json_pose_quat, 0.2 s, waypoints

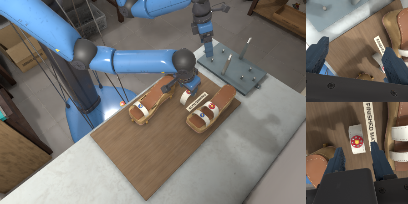R 560 105 117, 5 32 -95, 98 -19 -1, 47. L 532 279 191, 34 5 -94, 60 -78 18, 94. Camera 725 -377 809, -30 43 -85, 81 58 1
{"right": {"position": [0.560, 0.105, 0.117], "rotation": [0.107, -0.762, -0.627, -0.124], "gripper": 0.047}, "left": {"position": [0.532, 0.279, 0.191], "rotation": [0.035, 0.928, 0.330, 0.170], "gripper": 0.094}}

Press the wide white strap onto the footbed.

{"right": {"position": [0.560, 0.108, 0.110]}}
